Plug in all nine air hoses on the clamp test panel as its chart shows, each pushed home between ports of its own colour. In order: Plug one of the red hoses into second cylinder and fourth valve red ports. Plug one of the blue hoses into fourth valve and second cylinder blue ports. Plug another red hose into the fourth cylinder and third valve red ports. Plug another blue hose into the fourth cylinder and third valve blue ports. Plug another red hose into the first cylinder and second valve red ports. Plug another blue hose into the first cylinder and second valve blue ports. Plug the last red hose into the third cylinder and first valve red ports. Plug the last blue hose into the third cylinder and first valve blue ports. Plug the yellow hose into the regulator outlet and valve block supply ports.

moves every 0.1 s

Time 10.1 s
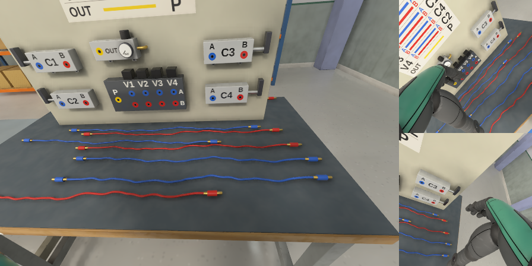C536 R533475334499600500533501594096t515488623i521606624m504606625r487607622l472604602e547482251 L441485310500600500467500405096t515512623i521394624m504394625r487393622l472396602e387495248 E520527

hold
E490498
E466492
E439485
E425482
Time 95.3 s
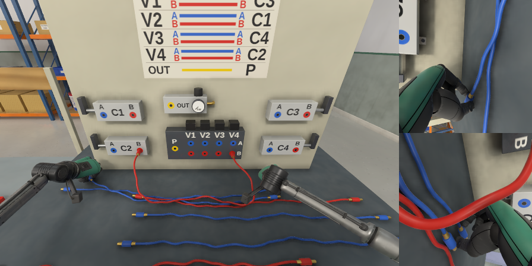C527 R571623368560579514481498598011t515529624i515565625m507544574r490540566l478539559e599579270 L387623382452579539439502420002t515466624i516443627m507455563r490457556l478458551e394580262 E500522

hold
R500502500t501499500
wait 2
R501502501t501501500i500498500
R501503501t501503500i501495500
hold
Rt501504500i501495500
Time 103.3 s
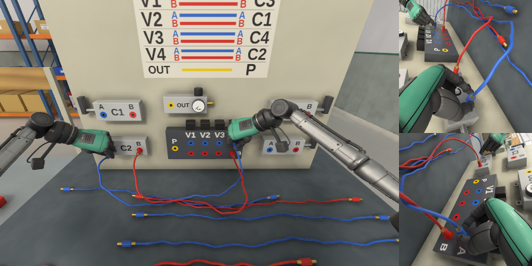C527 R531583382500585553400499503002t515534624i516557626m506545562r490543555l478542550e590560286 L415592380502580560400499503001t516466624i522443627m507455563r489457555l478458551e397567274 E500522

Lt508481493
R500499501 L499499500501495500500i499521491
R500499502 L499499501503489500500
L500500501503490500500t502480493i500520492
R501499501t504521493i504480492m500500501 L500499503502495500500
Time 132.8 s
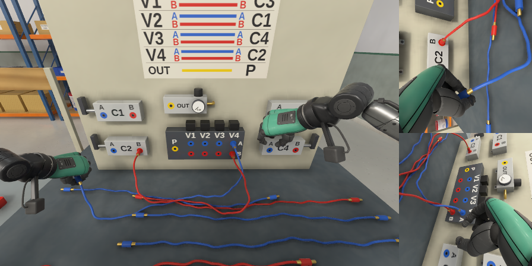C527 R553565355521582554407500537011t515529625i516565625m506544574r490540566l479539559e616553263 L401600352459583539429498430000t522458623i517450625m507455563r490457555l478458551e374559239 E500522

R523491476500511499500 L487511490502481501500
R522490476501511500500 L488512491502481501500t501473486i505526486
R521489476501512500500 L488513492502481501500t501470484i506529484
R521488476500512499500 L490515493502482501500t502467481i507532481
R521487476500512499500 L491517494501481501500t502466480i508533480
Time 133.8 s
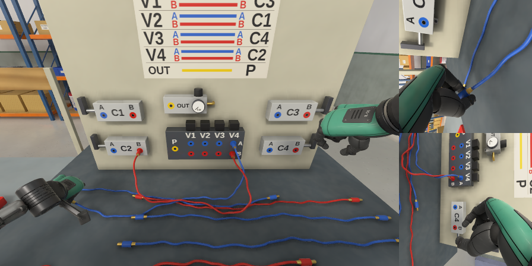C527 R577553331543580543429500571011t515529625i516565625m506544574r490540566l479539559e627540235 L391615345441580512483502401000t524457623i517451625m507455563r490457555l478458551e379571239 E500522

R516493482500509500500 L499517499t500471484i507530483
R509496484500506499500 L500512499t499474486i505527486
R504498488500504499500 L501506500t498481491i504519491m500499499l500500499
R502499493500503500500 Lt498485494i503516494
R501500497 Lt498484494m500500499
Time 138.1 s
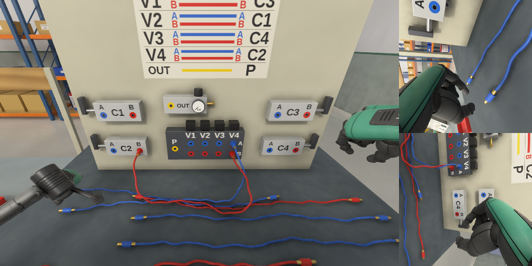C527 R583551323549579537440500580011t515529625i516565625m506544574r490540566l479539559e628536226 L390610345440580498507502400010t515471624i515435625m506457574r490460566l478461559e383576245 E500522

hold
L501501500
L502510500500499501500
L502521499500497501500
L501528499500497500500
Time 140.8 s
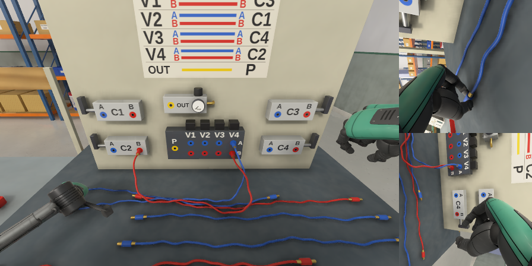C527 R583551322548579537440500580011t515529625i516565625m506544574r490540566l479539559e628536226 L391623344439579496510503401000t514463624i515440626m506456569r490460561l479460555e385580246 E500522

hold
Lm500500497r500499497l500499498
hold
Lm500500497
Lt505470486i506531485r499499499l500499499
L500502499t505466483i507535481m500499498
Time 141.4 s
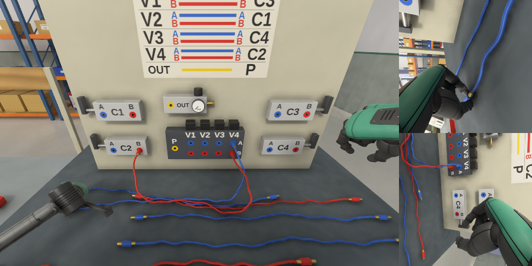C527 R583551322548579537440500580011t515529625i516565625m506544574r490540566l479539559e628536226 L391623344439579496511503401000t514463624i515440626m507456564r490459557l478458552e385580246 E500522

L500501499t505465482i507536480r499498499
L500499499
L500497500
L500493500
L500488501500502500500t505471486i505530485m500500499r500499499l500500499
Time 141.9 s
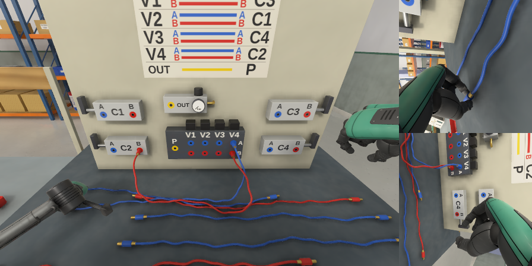C527 R583551322549579537440500580011t515529625i516565625m506544574r490540566l479539559e628536226 L391622344439579495511502401000t513463624i516440626m507455563r490457556l478458551e385580246 E500522

L500484501500507500500t504479492i503522491
L501482500499512499500t504484494i502518493
L502481500499516499500
L503479502499519499500t504481493i504520492
L504479503499520499500
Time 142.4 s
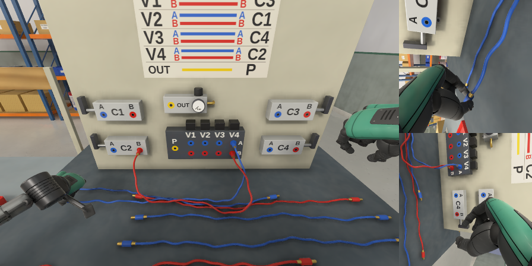C527 R583551322548579537440500580011t515529625i516565625m506544574r490540566l479539559e628536226 L392611345440580510484501401001t515464624i516440626m507455562r490457555l478458550e379571241 E500522

L505479505499519499500t503477491i504523490
L507481506499519499500t504473488i504526488
L508482508499519499500t504470486i502530485
L509484509499520499500t507468484i501533482
L510486511499520499500t509464481i506535480
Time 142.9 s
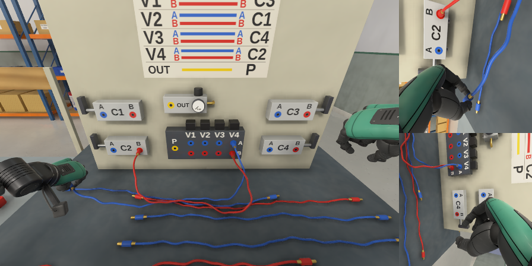C527 R583551322548579537440500580011t515529625i516565625m506544574r490540566l479539559e628536226 L396603349447580527453499412000t511463624i517440626m507455562r490457555l478458550e375562239 E500522

L511488513499519498500t510464481
L512490514499519498500
L511492514499519499500
L511493514500520499500
L511493515499520499500
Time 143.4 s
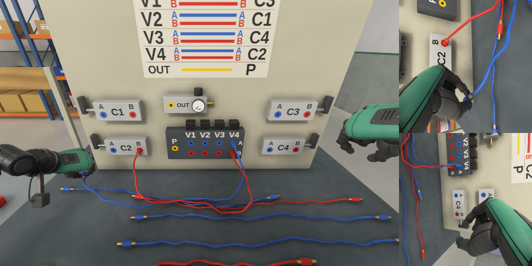C527 R583551322549579537440500580011t515529625i516565625m506544574r490540566l479539559e628536226 L403597358463582543423499436000t512463624i517440626m507455562r490457555l478458550e376562243 E500522

L510492515499519499500
L511491515499519499500t511465481
L511490514499520499500
L512489512499520499500
L512489511500519499500
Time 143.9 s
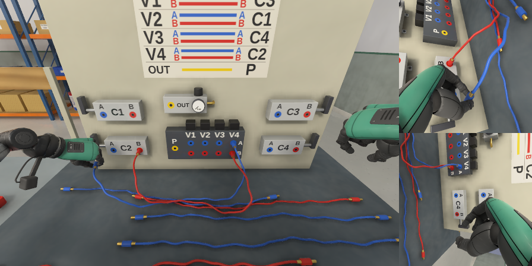C527 R583551322549579537440500580011t515529625i516565625m506544574r490540566l479539559e628536226 L410592366481583552406499467000t516463624i516440625m507455562r490457555l478458550e382567254 E500522

L511491513500519499500
L510494516499519500500
L507499517499517500500
L504502517499514500500t502465481i507535481
L502504516499509500500
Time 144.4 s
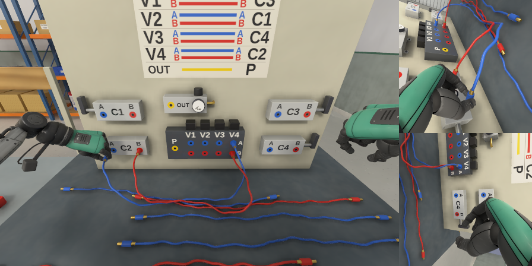C527 R583551322549579537440500580011t515529625i516565625m506544574r490540566l479539559e628536226 L414591373497584554400500494000t520463624i516441625m507455562r490457555l478458550e392567269 E500522

L502505515t500468484i507532483
L501504510t499475489i505526488
Lt497483494i503518493
Lt497484494i503517493
Lt497483494
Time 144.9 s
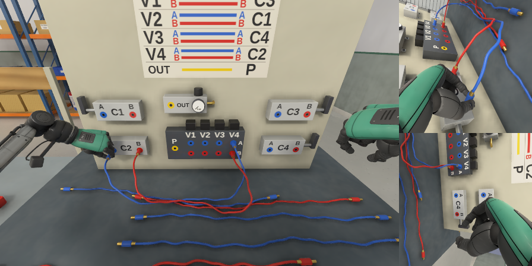C527 R583551322548579537440500580011t515529625i516565625m506544574r490540566l479539559e628536226 L414593378498584554400500498001t517464624i516440625m507455562r490457555l478458550e396566274 E500522

Li503517494
hold
hold
hold
hold
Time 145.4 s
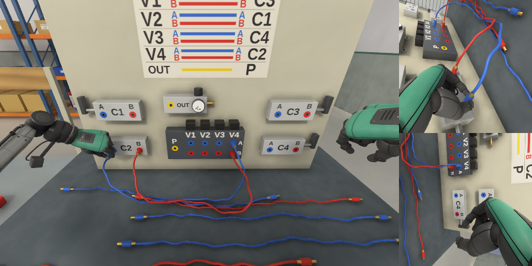C527 R583551322548579537440500580011t515529625i516565625m506544574r490540566l479539559e628536226 L414593378498584554400500497001t515464624i516440626m507455562r490457555l478458550e396566274 E500522

hold
hold
L499499503500502500500
L499498506500504500500
L500498507
L501499506
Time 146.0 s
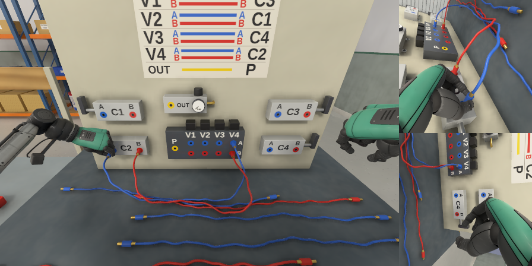C527 R583551322549579537440500580011t515529625i516565625m506544574r490540566l479539559e628536226 L414592380500584554400500501001t515464624i516440626m507455562r490457555l478458550e398564277 E500522

L500499505500501500500
L500500504
L500499503
hold
Lt501479491i504522491
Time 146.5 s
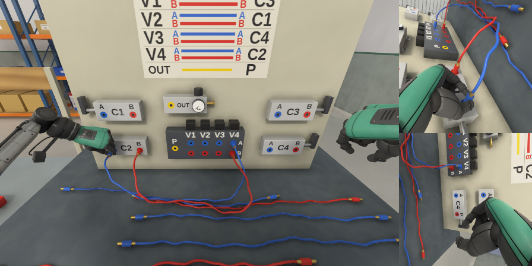C527 R583551322549579537440500580011t515529625i516565625m506544574r490540566l479539559e628536226 L414592382501584554400500502001t515464624i516440626m507455562r490457555l478458550e400563279 E500522

Lt502475490i505525489m500500501
Lt502472487i504528486
Lt503469485i505532484
Lt503467484i507533483
L500500502t503469485i506531484
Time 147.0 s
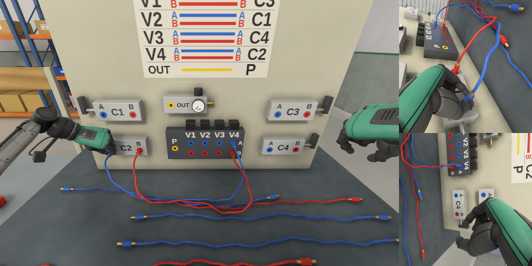C527 R583551322548579537440500580011t515529625i516565625m506544574r490540566l479539559e628536226 L414592382501584554400500502000t515463624i516440625m507455563r490457555l478458550e400563279 E500522

L500500503t503467484i507532483
Lt503464481i507535480
hold
hold
L500500503500501500500
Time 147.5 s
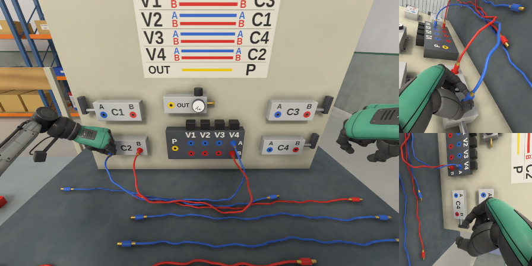C527 R583551322549579537440500580011t515529625i516565625m506544574r490540566l479539559e628536226 L414592382501584554400500502000t516463624i516440625m507455563r490457555l478458550e401562280 E500522

L499500504
L500500506500501500500
L500500507
hold
hold
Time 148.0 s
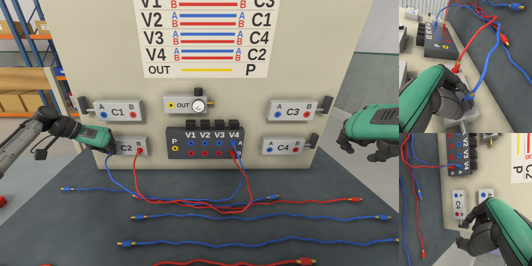C527 R583551323548579537440500580011t515529625i516565625m506544574r490540566l479539559e628536226 L414592384502585553400500503000t516463624i516440625m507455563r490457555l478458550e403560282 E500522

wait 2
L500501502t501474489i504527488
L500501500t500492498i501508498
Lt500501500i500499500
Lt500501500i500499500
Lt500501499i500499499
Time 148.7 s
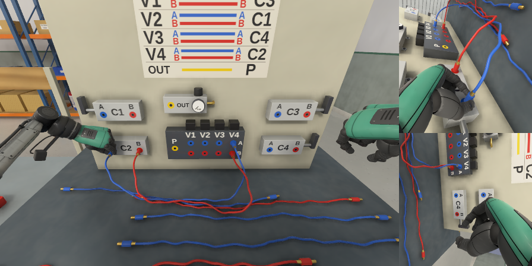C527 R583551322548579537440500580011t515529625i516565625m506544574r490540566l479539559e628536226 L414592383501585553400500503003t516465624i516438626m507455563r490457555l478458550e402561281 E500522

L500500500t500502499i500498499
L500501495501499500500t499506500i499496500m500500502r500501502l500501501
L501502490502498500500t499507500i499496500m500501506r500501504l500501503
L500503487502497500500t499504500i499498500r500502507l501502506
L501502487502498500500t500501500i500501500r500501504l501501504
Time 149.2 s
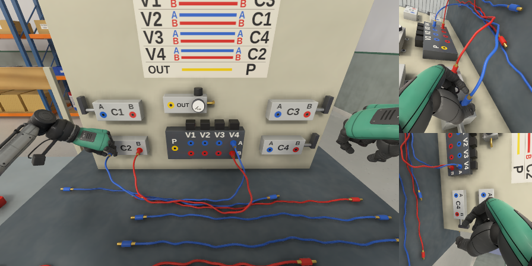C527 R583551322548579537440500580011t515529625i516565625m506544574r490540566l479539559e628536226 L414593381500584555400500501011t515471624i516434626m507456567r490458558l478459552e398565276 E500522

L501501492i499502500m500500502r500503504
L501501497m500500502r500502503l501501503
Lr500501503
Lm499500502
Lt500498500i501503500m499500504r500499502l500500502
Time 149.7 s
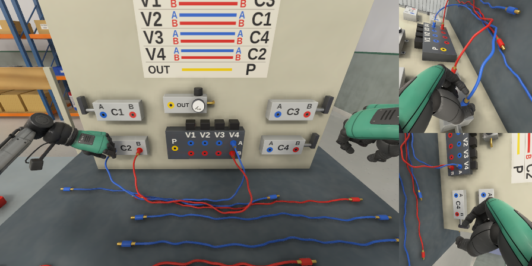C527 R583551322548579537440500580011t515529625i516565625m506544574r490540566l479539559e628536226 L414593378500583556400500500010t515471624i515435626m507456570r490460565l479461558e396567273 E500522

L501499500t500496500i501505500
L501498500i501506500
L501498500t500496500i500505500m500500501
Lt500497500i500505500
Lt499497500i500505500
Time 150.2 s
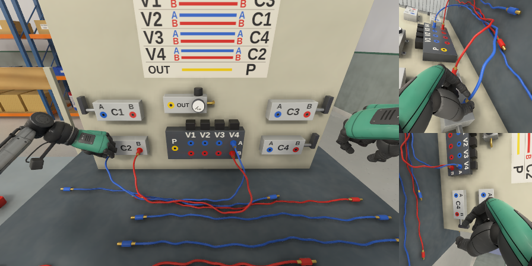C527 R583551322548579537440500580011t515529625i516565625m506544574r490540566l479539559e628536226 L415593378500583556400500500001t515466624i516443626m506456574r490460566l479461559e396567273 E500522

Lt500497500i501506500
L500499501t500496500
L500499502t501494498i502509497
L500499505t502478492i504524490m500500497r500500498l500500498
L500500508t504466484i507536480r500500497l501500497
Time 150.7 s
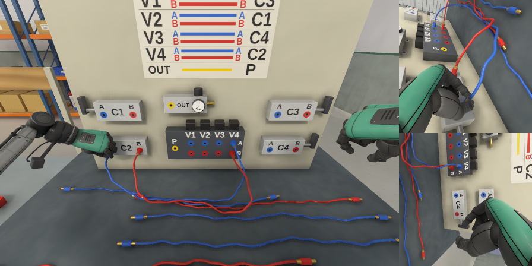C527 R583551322548579537440500580011t515529625i516565625m506544574r490540566l479539559e628536226 L414593379500583556400500500000t517464624i517446626m506456573r490460565l478461558e397566275 E500522

L500500510t504463481i508539477m500500497
L500500511m500500497r500500497l501499497
L500500513m500500497r500500497
L500501514m500500497l501499498
L500502512m500500497r500500497l500500498
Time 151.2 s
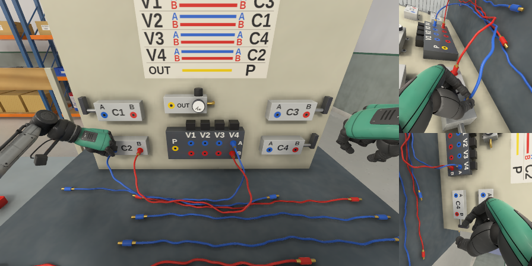C527 R583551323548579537440500580011t515529625i516565625m506544574r490540566l479539559e628536227 L414593382500583555400500500000t518462624i517446626m506456568r490460561l479460555e399565278 E500522

hold
Lm500500497r500499497l500500498
hold
L500502509m500500497r500499498l500499498
L500501505
L500501501
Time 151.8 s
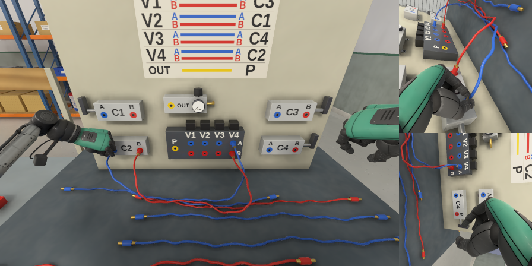C527 R583551323548579537440500580011t515529625i516565625m506544574r490540566l479539559e628536227 L414592381500583556400499500000t518462624i516446626m506456563r490459557l478459551e399565278 E500522

L501501498501499500500m500499499r500499499l500499499e492501492
L501500496
L501500497
Lr499499499
hold
hold
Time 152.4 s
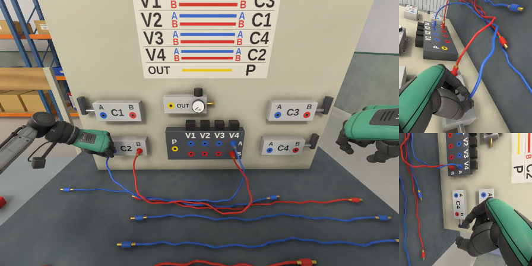C527 R583551323549579537440500580011t515529625i516565625m506544574r490540566l479539559e628536226 L415593379499583556400499499000t516462624i516446626m506455563r490457556l478458551e396566274 E500522

R500494499 L501500499t503468484i507535480m500500501r500500501l500500501
R499491501 L500499500t501483493i503519491m500501505r500501504
R495496508500502500500 L500494497t499502499i500498498m500501510r500502508l501503505
R492505516500505500500 L501488493t499509500i497489499m500500508r500501505l501503508
R489520521500509500500 L501478489500498500500t499510501i492487499m500500506
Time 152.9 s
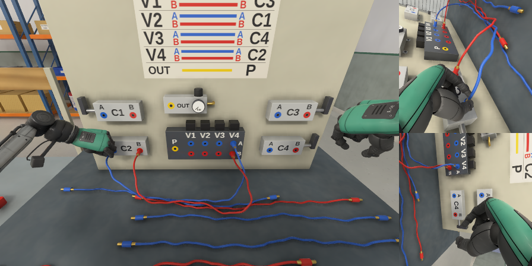C527 R581550326549580535442500582011t515529625i516565625m506544574r490540566l479539559e628539234 L415591379499583556400500499000t515465623i518443625m506456571r490459562l479461555e396565274 E500522

R488533521500512500500 L500469484501494500500m500500503r500500502
R488540521501513499500e491520534 L500466477501488500500t500503501i499497500
R488540522501513499500 L500465470501483500500r500500502
R488539522501513499500 L501470463501481500500t500499500r500500502
R487540523501513500500 L501475459501481500500t500499500
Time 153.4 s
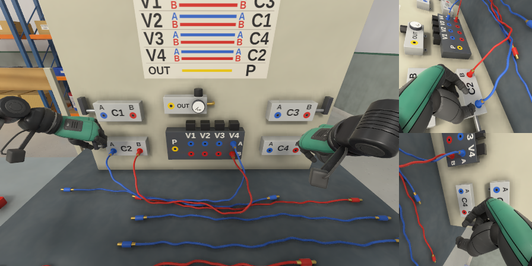C527 R576568336556580524460500592011t515529625i516565625m506544574r490540566l479539559e622551253 L414576367487582556402499479011t515472625i515435625m506456574r490459564l478461559e383563259 E500522

R486539526501513500500 L501477457501481500500i500501500
R485537528501514500500 L501476458501481500500r500501501
R486537527501514499500 L502475459500481500500
R487537526501513499500 L502474460500481500500
R488534524501511500500e475515523 L502474460501480500500
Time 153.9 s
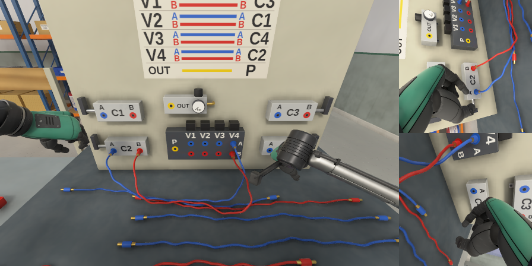C527 R569588350560580510485499599011t515529625i516565625m506544574r490540566l479539559e608564270 L414563345468580550415499447010t515471625i515435625m506456574r490460566l479461559e372548238 E500522

R490529520501510500500e477511520 L501474460501480500500
R492521516501508499500 L501478463501482500500
R494513512501505500500 L501482467500485500500e502472476
R496506507501502500500 L501489474500489500500e502483481
L500495482500492500500
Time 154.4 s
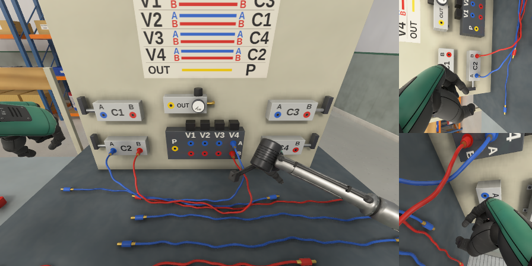C527 R564599358561579501499499600011t515529625i516565625m506544574r490540566l479539559e599568277 L414551324452579538437500422010t515471625i515435625m506456574r490460566l479461559e372529222 E500522

L499498490
R501500500500500500500
L500500500
hold
hold
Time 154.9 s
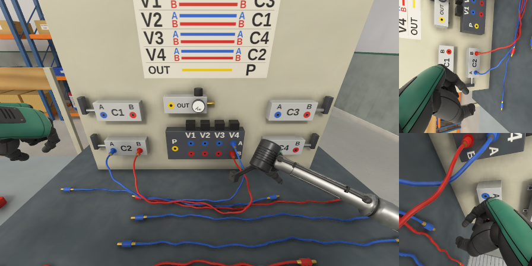C527 R564600358561579502499498600011t515529625i516565625m506544574r490540566l479539559e599568277 L414551322451579537440500420010t515471625i515435625m506456574r490460566l479461559e372528220 E500522

B500495500
B499487500
B499477500
B499468500
B499460500
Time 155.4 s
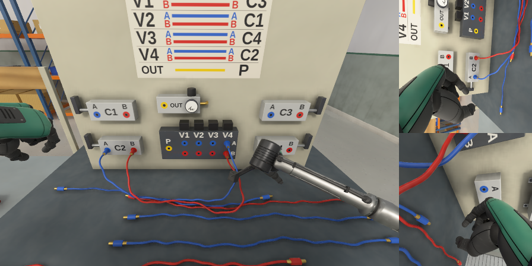C527 R565599358561579502499498600011t515529625i516565625m506544574r490540566l479539559e602568277 L414551322451579537440500420010t515471625i515435625m506456574r490460566l479461559e375528220 E500522

B498453500
B498448500
B498444500
B498442500
B498441500
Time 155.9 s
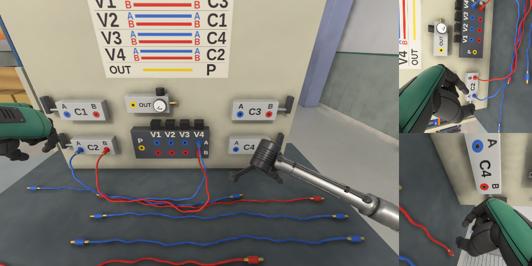C527 R564599358561579502499498600011t515529625i516565625m506544574r490540566l479539559e599568277 L414551322451579537440500420010t515471625i515435625m506456574r490460566l479461559e372528220 E500522

B498442500
B498445500
B498449500
B498455499
R498499500 B498462500
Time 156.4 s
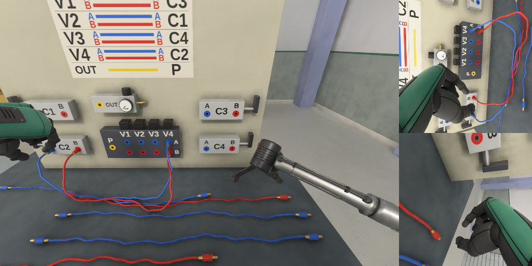C527 R564600358561579502499498600011t515529625i516565625m506544574r490540566l479539559e598568277 L414551322451579537440500420010t515471625i515435625m506456574r490460566l479461559e372528220 E500522

B499470500
B499479500
B499490500
hold
hold
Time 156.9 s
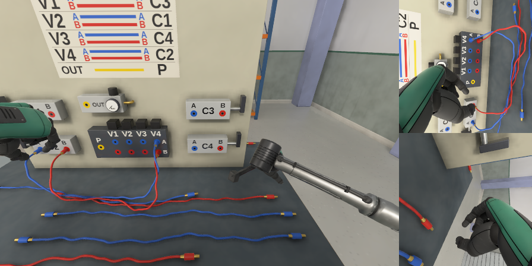C527 R564600358560580502499498600011t515529625i516565625m506544574r490540566l479539559e598568277 L414551322451579537440500420010t515471625i515435625m506456574r490460566l479461559e371528220 E500522

hold
hold
hold
hold
hold
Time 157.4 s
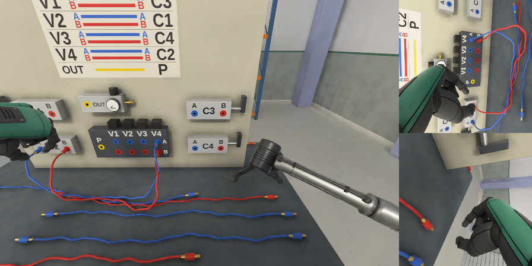C527 R564600358561579502499498600011t515529625i516565625m506544574r490540566l479539559e598568277 L414551322451579537440500420010t515471625i515435625m506456574r490460566l479461559e372528220 E500522

hold
R496503498
R494507496
R495515497
R498521499
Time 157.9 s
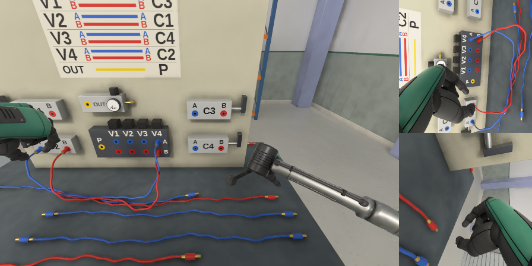C527 R562603357561579502499498600011t515529625i516565625m506544574r490540566l479539559e598569277 L414551322451579537440500420010t515471625i515435625m506456574r490460566l479461559e372528220 E500522

R499520500
R499514500501500500500
R500507499
hold
hold
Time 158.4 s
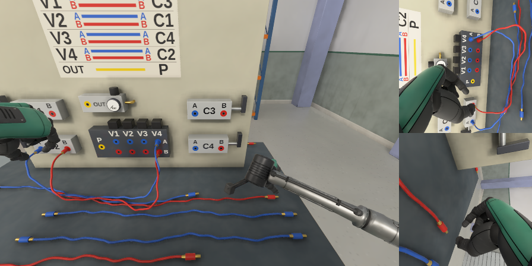C527 R562609357561579502500498600011t515529625i516565625m506544574r490540566l479539559e598572276 L414551322451579537440500420010t515471625i515435625m506456574r490460566l479461559e372528220 E500522

R500500500
hold
hold
hold
R501499500
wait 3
R500510502
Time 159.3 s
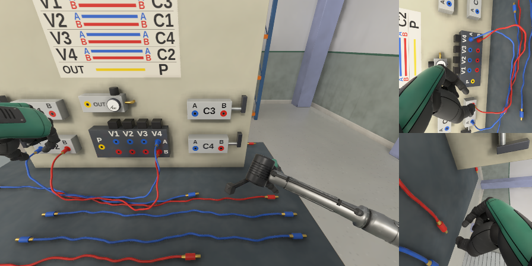C527 R563609357561579502500498600011t515529625i516565625m506544574r490540566l479539559e598572276 L414551322451579537440500420010t515471625i515435625m506456574r490460566l479461559e372528220 E500522

R500521504
R500528503
R500529501
R500522500
R500512500
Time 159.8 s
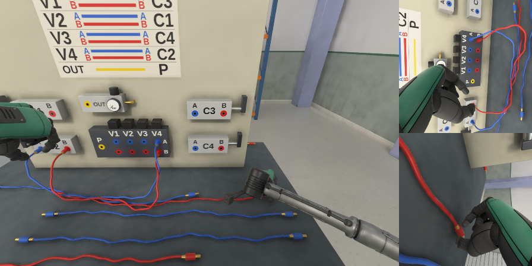C527 R563622358561579502500498600011t515529625i516565625m506544574r490540566l479539559e595576275 L414551322451579537440500420010t515471625i515435625m506456574r490460566l479461559e372528220 E500522

R500504500
hold
hold
R502502500t501505500i500496500
hold
R502502500t501505500i500496500
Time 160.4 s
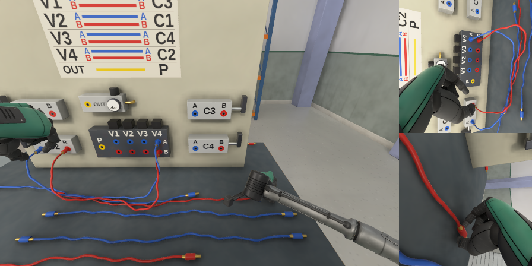C527 R563623359561579502500498600007t514532625i515563625m506544574r490540566l479539559e595576275 L414551322451579537440500420010t515471625i515435625m506456574r490460566l479461559e372528220 E500522

Rt501506500i500495500
Ri500495500
Ri500498500
Rt502510496i502490496m500500499r500500499l500500499
Rt503520492i503480492m500500497r500500497l500500497
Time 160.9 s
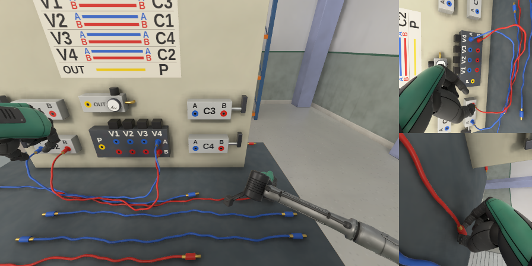C527 R563623359561579502500497600002t514535625i515561626m506544574r490540566l479539559e596576275 L414551322451579537440500420010t515471625i515435625m506456574r490460566l479461559e372528220 E500522

Rt504527488i505473488
Rt504526489m500500497r500500497
Rt505529486i506470485m500500497r500500497l501501498
R501501499t505533483i507466482m500500497l501501498
R501500499t505534483i507465481m500500497r500500497l501501498
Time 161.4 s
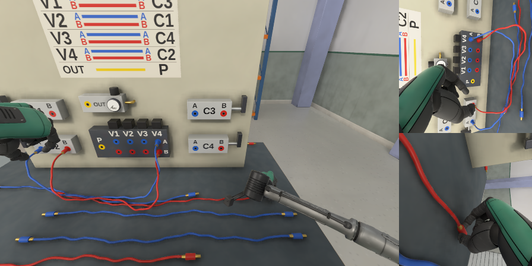C527 R563623359561579502500497600000t514537624i516560625m506544569r491540561l479540555e596576275 L414551322451579537440500420010t515471625i515435625m506456574r490460566l479461559e372528220 E500522

R501498499m500500497l500500498
R501496500t505531485i506468483m500500497r499500497l500500498
R503494500t504524490i504475489m500500497l500500498e503494501 L504500500500499500500
R506493500t503516494i502483493m500500497r500501497l500500498 L508500500500498500500
R512486499m500500497r500501498l500501498 L513501501500497500500
